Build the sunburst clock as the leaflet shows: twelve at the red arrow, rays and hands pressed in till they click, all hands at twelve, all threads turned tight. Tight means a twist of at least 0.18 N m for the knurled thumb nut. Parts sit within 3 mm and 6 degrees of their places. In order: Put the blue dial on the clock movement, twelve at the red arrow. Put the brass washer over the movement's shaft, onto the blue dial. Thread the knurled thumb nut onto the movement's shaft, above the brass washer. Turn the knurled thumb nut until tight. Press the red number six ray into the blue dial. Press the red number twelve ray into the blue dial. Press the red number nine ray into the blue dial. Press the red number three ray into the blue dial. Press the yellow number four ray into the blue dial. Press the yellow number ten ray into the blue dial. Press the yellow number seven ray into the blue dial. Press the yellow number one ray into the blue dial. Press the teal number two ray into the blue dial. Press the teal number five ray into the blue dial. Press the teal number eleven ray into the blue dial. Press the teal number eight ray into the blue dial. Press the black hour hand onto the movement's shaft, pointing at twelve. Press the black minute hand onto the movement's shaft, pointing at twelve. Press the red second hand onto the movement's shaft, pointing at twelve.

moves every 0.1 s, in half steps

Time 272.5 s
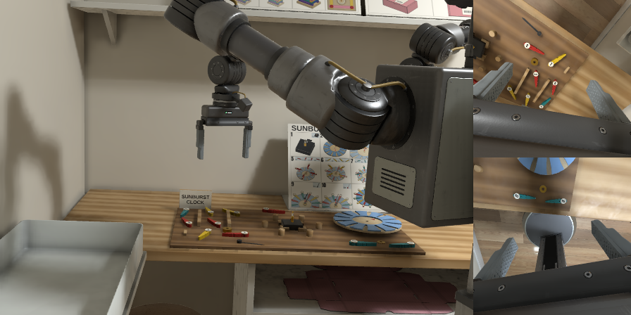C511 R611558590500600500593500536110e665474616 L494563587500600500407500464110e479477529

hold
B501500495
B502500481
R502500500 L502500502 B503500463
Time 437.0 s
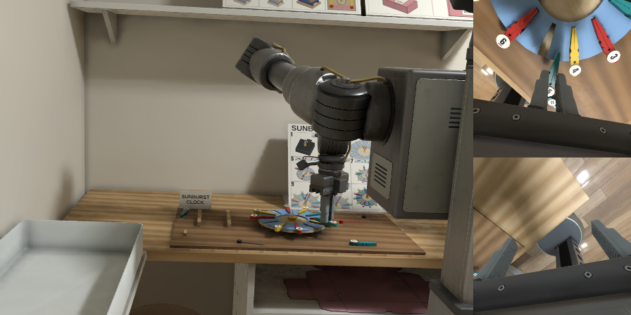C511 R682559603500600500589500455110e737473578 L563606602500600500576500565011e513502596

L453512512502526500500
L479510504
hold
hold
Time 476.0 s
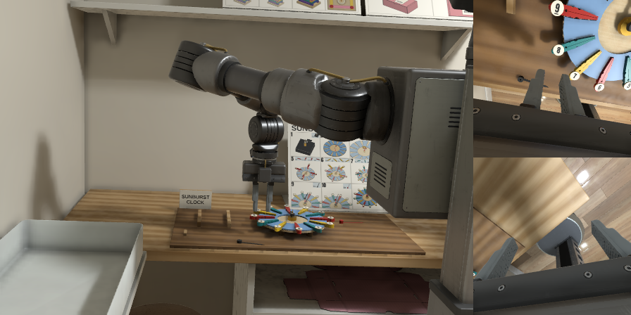C511 R682559603500600500589500455110e737473578 L519600597500600500600500492023e476506567

L417504417500616500500
L436526434500590502500
L458550458500556502500
L481560482498528500500
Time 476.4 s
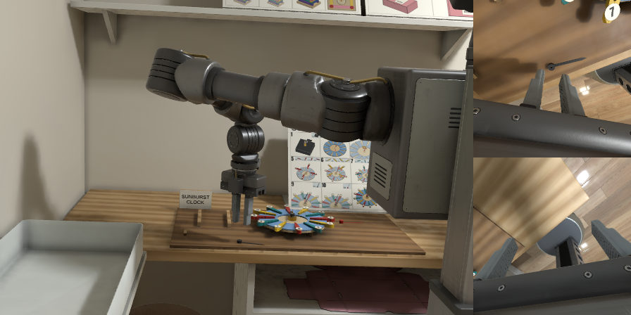C511 R682558602500600500589500455110e737473578 L507606585500600501580500440023e466511551

L493552495
L500530500
hold
L500500500
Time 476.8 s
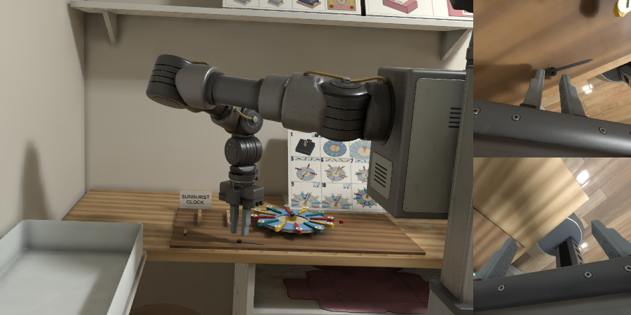C511 R682558603500600500589500455110e737473578 L507612585500600500579500439023e466515551

hold
hold
L502510500
L502520500
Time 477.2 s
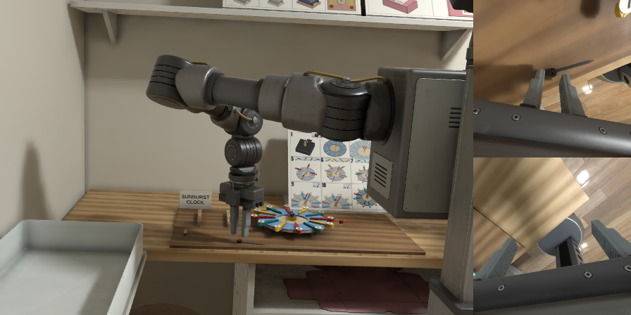C511 R682558603500600500589500455110e737473578 L507613585500600500579500439023e466515551

L502524498500498502500e503522509
L500522500
L500514500
hold
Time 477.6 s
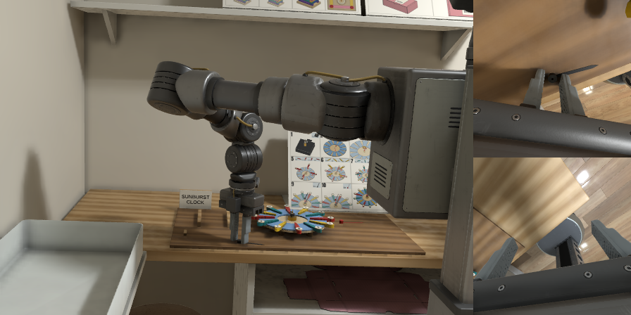C511 R682558603500600500589500455110e737473578 L507617585500600500580500440023e466518552

hold
L500500498500500500484
hold
L500500500
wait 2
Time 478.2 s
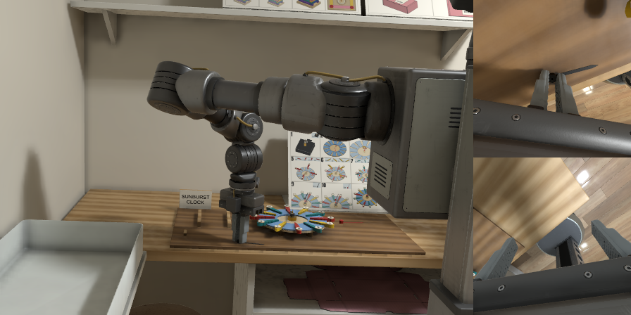C511 R682558603500600500589500455110e737473578 L507617585500600500580500440011e466518552

L500500500500500500495
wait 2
L500482500
L502458502
L512432510500490500500
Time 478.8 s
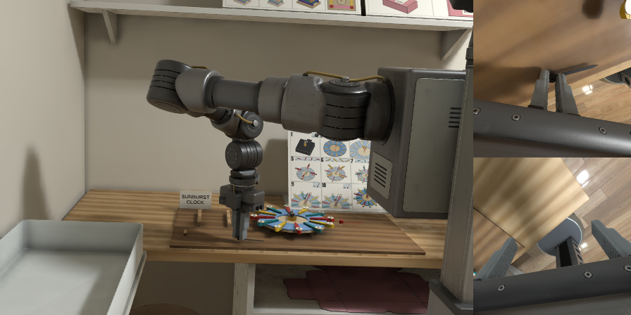C511 R682558603500600500589500455110e737473578 L507613586500600500580500440011e466517552

L527420521500474500500
L547438545500440500500
L566470566500408500500e552470584
L578494578498392500500e566480601
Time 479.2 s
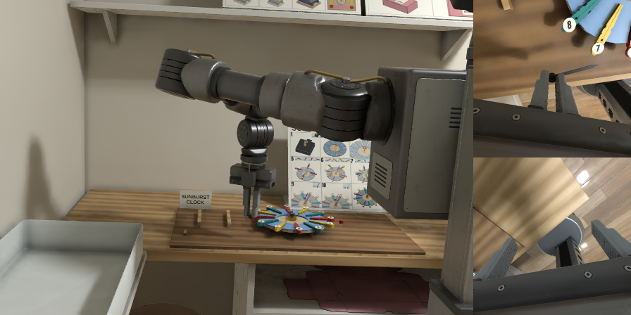C511 R682558602500600500589500455110e737473578 L516601594500600500597500474011e471510560

L581500583500388500500e572488598
L583500581502388500500
L584498579502388500500
L580498577502390500500e580500575
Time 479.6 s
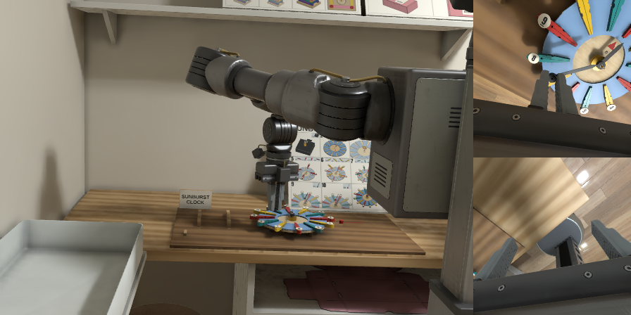C511 R682558603500600500589500455110e737473578 L533601610499600500586501551011e487509580

L571502571500398500500e577488562
L554504554502424500500e561490545
L533504532502458500500e540498527
L514504513502484498500
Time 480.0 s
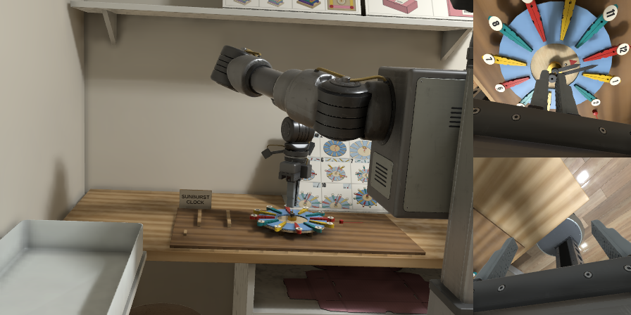C511 R683559603500600500589500455110e737473578 L545602622499600500547501588011e500507590

L503502505500494498500
L498500500
hold
hold
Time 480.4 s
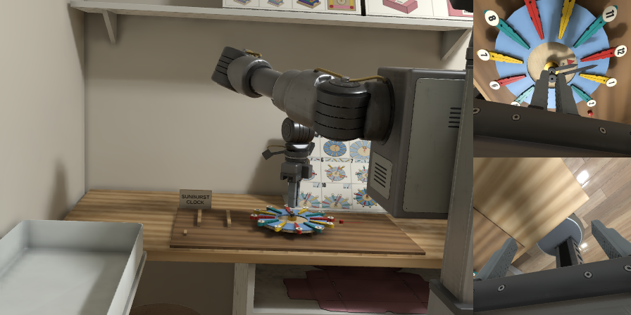C511 R682558603500600500589500455110e737473578 L545602622500600500545500589011e500508590

hold
hold
hold
L500508500
L500514498
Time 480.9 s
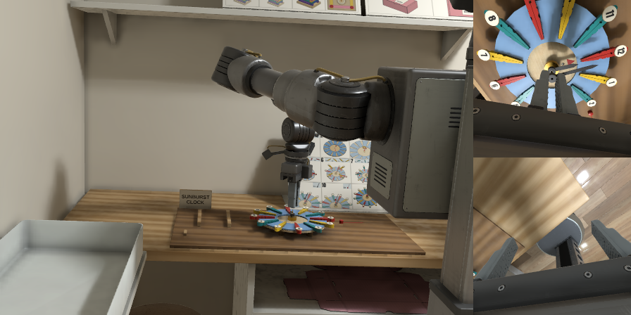C511 R682558603500600500589500455110e737473578 L545603622500600500545500589011e500508590

L500516498
L498512500
hold
L500502500
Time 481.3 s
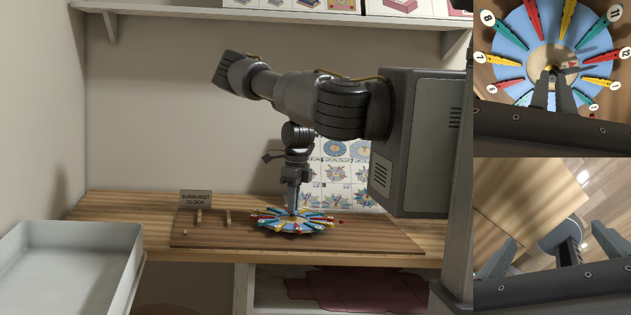C511 R682558603500600500589500455110e737473578 L545605622500600500545500589011e500510590

hold
hold
L500506500
L500514500
L500516500
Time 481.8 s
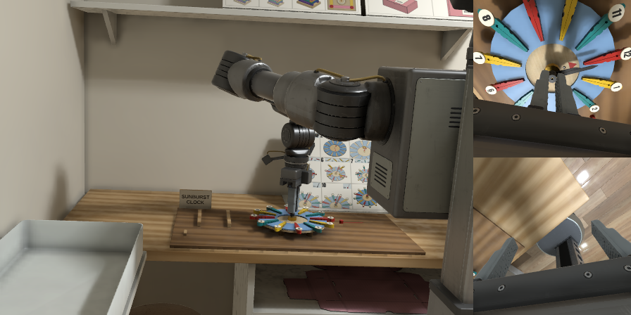C511 R683558603500600500589500455110e737473578 L545606622500600500545500589011e500511591

L500516500
L500518500500500500500
L498516500
L498504500
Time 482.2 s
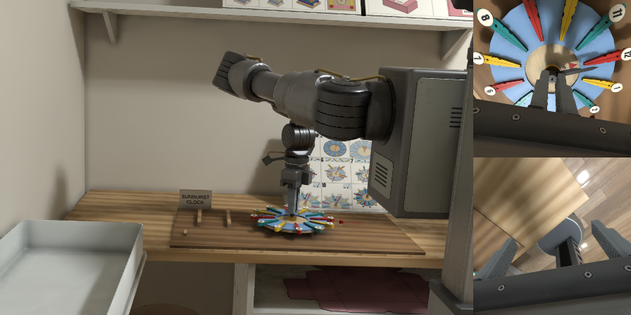C511 R683558602500600500589500455110e737473578 L545607622500600501545500589011e500511591

L498496500
L498494500
hold
L500494500
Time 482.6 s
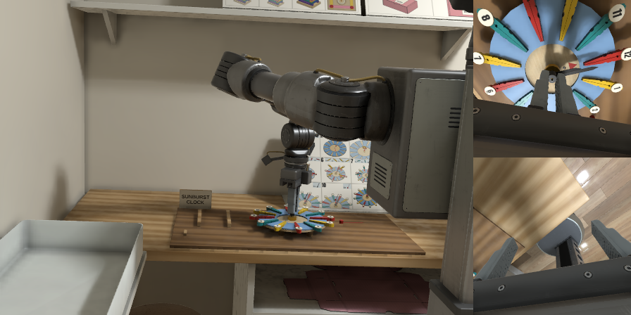C511 R682559603500600500589500455110e737473578 L545606622500600500545500589011e500511590

hold
L500496500
hold
hold
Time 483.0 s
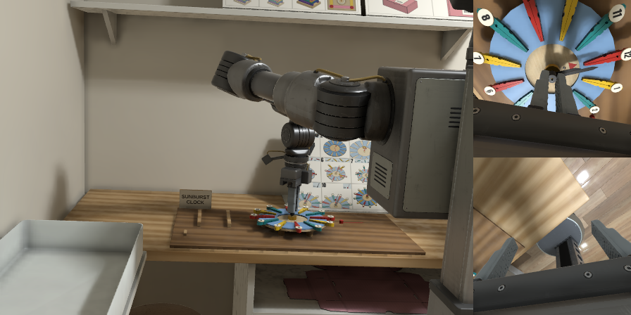C511 R682558603500600500589500455110e737473578 L545606622500600500545500589011e500511591

L500502500500500500512
L500504500
hold
hold
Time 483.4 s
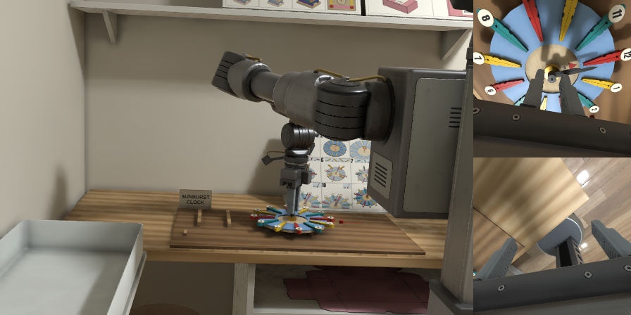C511 R682558603500600500589500455110e737473578 L545606622500600500545500589023e500511591

hold
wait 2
L506486501500504500500
L517472507500516500500
L547474520500550500500
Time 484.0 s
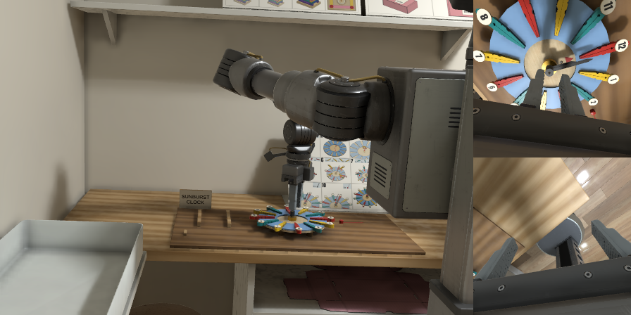C511 R682558603500600500589500455110e737473578 L547603623500600500552500585023e501509591

L576486531500586502500e573476537
L597496539500608502500e598478545
L602498542500612500500e604486542
L604500542500614500500e607490537
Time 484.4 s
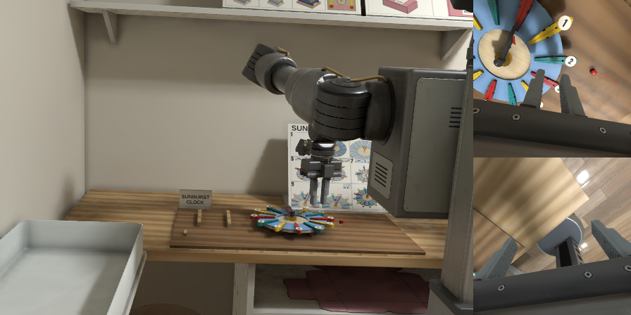C511 R683559603500600500589500455110e737473578 L567602631499600500596501527023e519505599

L601504540500612498500e607488529
L583520535500596498500
L563536525500572500500
L536548514500540500500
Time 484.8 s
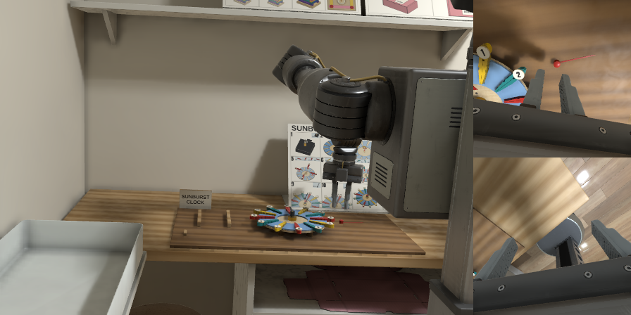C511 R683559603500600500589500455110e737473578 L583607638499600499594500467023e539506604

L513546506502516500500
L500530500
L498510500
hold
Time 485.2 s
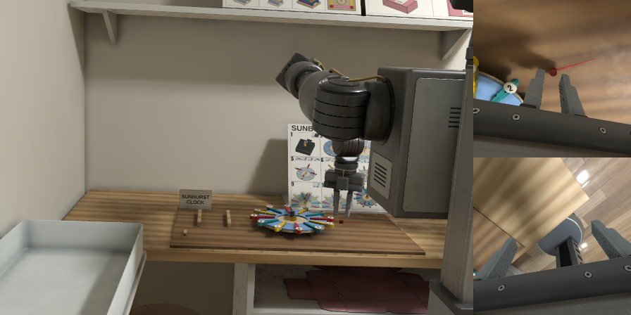C511 R682558603500600500589500455110e737473578 L583612638499600500593501464023e542510605

hold
hold
hold
hold
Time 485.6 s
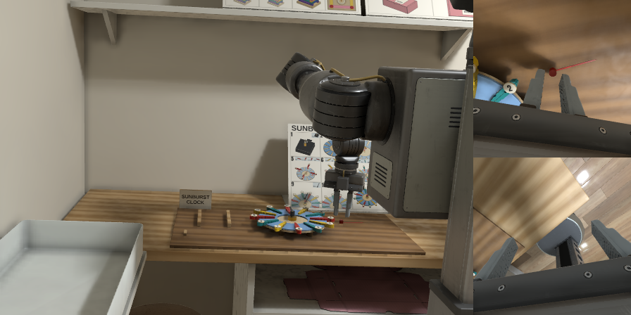C511 R682558603500600500589500455110e737473578 L583612638499600500593501464023e542510605

hold
L500510500
L500520500
L500526498
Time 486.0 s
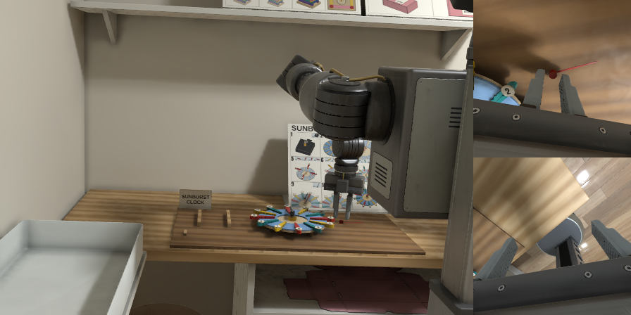C511 R683558603500600500589500455110e737473578 L583615638499600500593501464023e542512606

L502522500498500498500
L502512500
hold
L500500498
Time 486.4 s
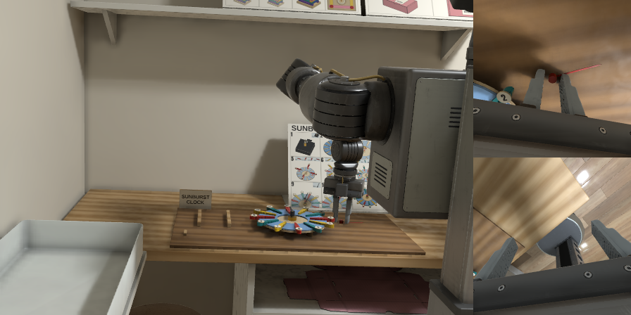C511 R682558603500600500589500455110e737473578 L583617638500600499593500464023e542514606

L500500498502500500484
L500500500
L500500500500500500500
hold
hold
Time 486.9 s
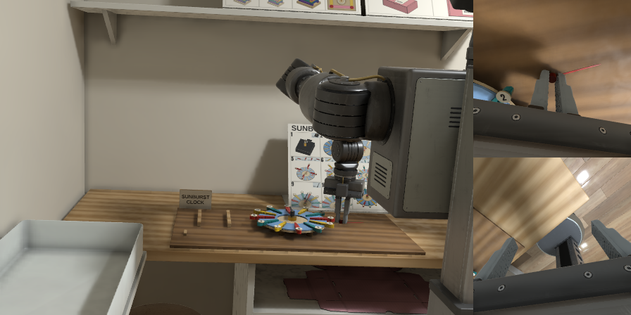C511 R683558603500600500589500455110e737473578 L584617638500600500593500464011e542514606

hold
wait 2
L500478500
L496456499500498500500
L483430495500484500500
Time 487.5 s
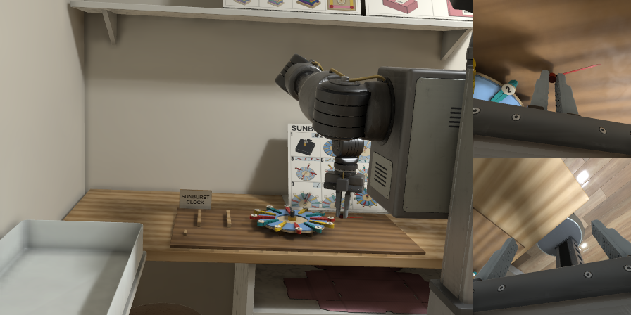C511 R683559603500600500589500455110e737473578 L583611638500600500594500465011e541511605

L464420486500466500500
L438440473500432500500
L413474463498402500500e405490475
L398496458498386500500e396504470
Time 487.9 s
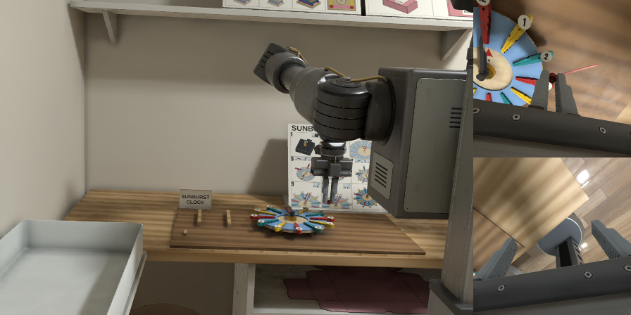C511 R683559602500600500589500455110e737473578 L569601632500600500598500518011e526504602

L392500457498384502500
L398502458500386502500
L407502462500392500500
L430504470500418500500
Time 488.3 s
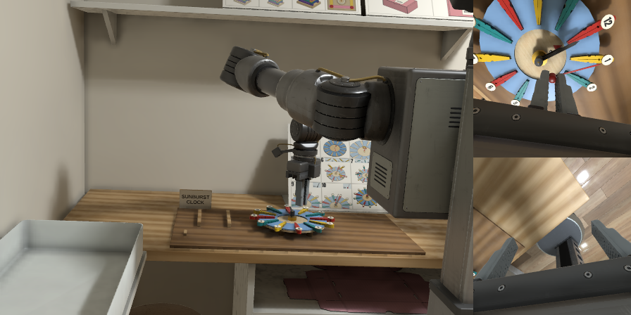C511 R682558603500600500589500455110e737473578 L549602624500600501557499582011e505507593

L455506480498454500500
L481504493498480502500
hold
L502500500
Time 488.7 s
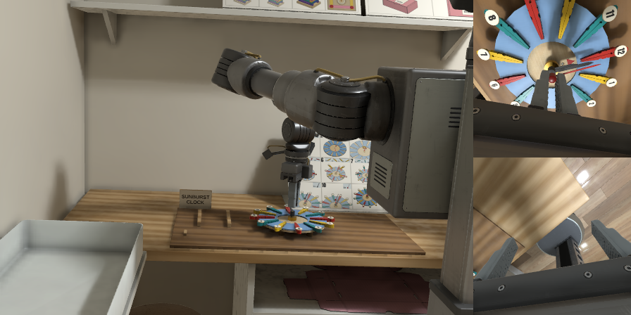C511 R683559603500600500589500455110e737473578 L545602622500600499545501589011e500509590

hold
hold
hold
hold
hold
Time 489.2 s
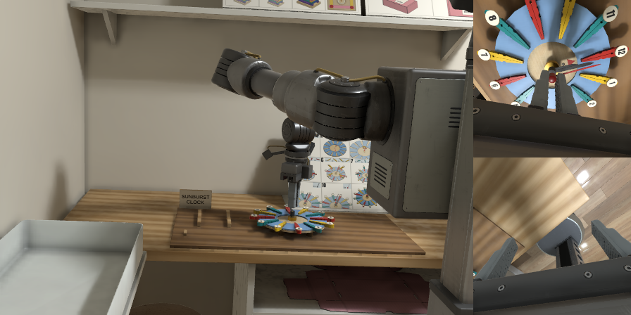C511 R682558603500600500589500455110e737473578 L545602622500600500545501589011e500509590

L500502498502502500500
L500506498
L500508498
L502508500
